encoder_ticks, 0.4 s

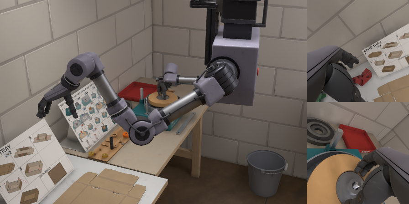R joints 0 40 86 7 -68 64, 442 -609 159, 0 0 -100, 52 -85 0, 61, tips 15 8 124, 24 83 125, 5 84 125, -11 40 66, -27 38 59. L joints 54 27 96 28 -112 3, 593 425 527, 0 0 -100, -100 0 0, 96, tips 15 12 123, 26 -105 124, 5 -106 125, -16 -106 122, -40 -102 103. Torso joints 663. Base. Camera -54 1637 1202, 22 -88 -43, -97 -23 -1
2044,2499,3031,2126,1277,2772,61,15,8,124,24,83,125,5,84,125,-11,40,66,-27,38,59,2658,2355,3145,2368,770,2084,96,15,12,123,26,-105,124,5,-106,125,-16,-106,122,-40,-102,103,663,0,0,2048

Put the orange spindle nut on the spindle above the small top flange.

2041,2522,3108,2170,1250,2697,55,15,12,125,24,82,125,5,81,125,-12,40,65,-27,38,59,2659,2356,3144,2367,770,2083,96,15,12,123,26,-105,124,5,-106,125,-16,-106,122,-40,-102,103,663,0,0,2048
